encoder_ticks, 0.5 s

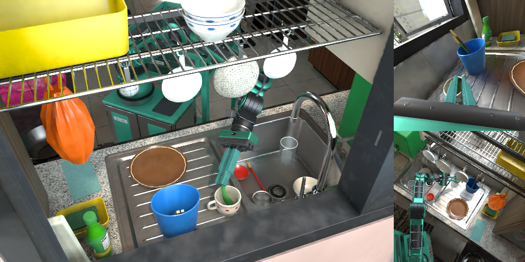R joints -72 47 10 75 70 11 -121, 724 593 962, 88 2 -47, -21 -87 -44, 11. Camera 1413 881 1835, -66 -35 -66, -45 89 -3
1226,2585,2165,2896,2849,2174,676,11

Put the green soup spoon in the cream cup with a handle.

1226,2584,2166,2896,2849,2175,676,30
